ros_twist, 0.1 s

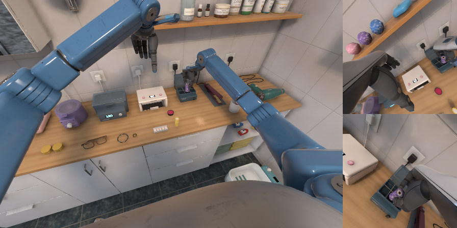R 929 -381 120, 0 0 -100, 98 18 0, 14, tips 22 42 176, 22 90 177, 10 64 89, -14 60 79, -31 60 72. L 825 -119 374, 0 0 -100, -100 0 0, 136, tips 22 15 175, 30 -149 177, 6 -149 178, -18 -150 173, -40 -147 146. Camera 138 -26 691, 67 -20 -72, -28 -96 0

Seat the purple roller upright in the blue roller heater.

right_twist: {linear: {x: 0.002, y: 0.000, z: -0.026}, angular: {x: 0.00, y: 0.00, z: 0.00}}
right_gripper: {position: 0.000}
right_thumb: {thumb_x: 0.000, thumb_y: 0.000, thumb_z: 0.000}
right_index: {index_x: 0.000, index_y: 0.000, index_z: 0.000}
right_middle: {middle_x: 0.000, middle_y: 0.000, middle_z: 0.000}
right_ring: {ring_x: 0.000, ring_y: 0.000, ring_z: 0.000}
right_little: {little_x: 0.000, little_y: 0.000, little_z: 0.000}
left_twist: {linear: {x: 0.000, y: 0.000, z: 0.000}, angular: {x: 0.00, y: 0.00, z: 0.00}}
left_gripper: {position: 0.136}
left_thumb: {thumb_x: 0.000, thumb_y: 0.000, thumb_z: 0.000}
left_index: {index_x: 0.000, index_y: 0.000, index_z: 0.000}
left_middle: {middle_x: 0.000, middle_y: 0.000, middle_z: 0.000}
left_ring: {ring_x: 0.000, ring_y: 0.000, ring_z: 0.000}
left_little: {little_x: 0.000, little_y: 0.000, little_z: 0.000}
